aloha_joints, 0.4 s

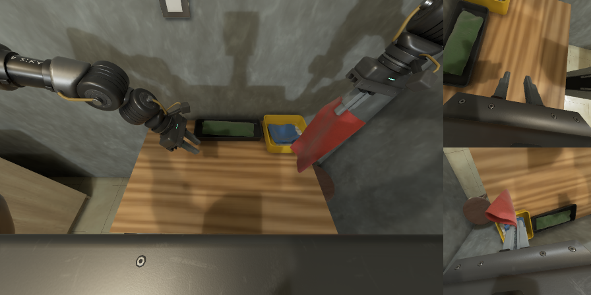R joints 131 54 -107 115 -83 35 -27, 442 -328 324, 0 23 -97, 1 97 23, 3. L joints 110 37 -119 127 -32 5 88, 426 90 174, -1 -58 -82, -100 2 0, 30. Torso joints 718. Base. Head 0 55. Camera 122 0 603, 57 0 -82, 0 -100 0
[1.911, 0.647, -2.074, 2.218, -0.563, 0.079, 1.536, 0.27, 2.289, 0.951, -1.873, 2.010, -1.454, 0.607, -0.470, 0.02, 0.718, 0.000, 0.000, 0.000, 0.001, 0.961]

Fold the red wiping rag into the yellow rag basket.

[1.913, 0.648, -2.073, 2.219, -0.564, 0.080, 1.537, 0.27, 2.407, 0.817, -2.071, 1.835, -1.442, 0.659, -0.603, 0.00, 0.717, 0.000, 0.000, 0.000, 0.001, 0.961]
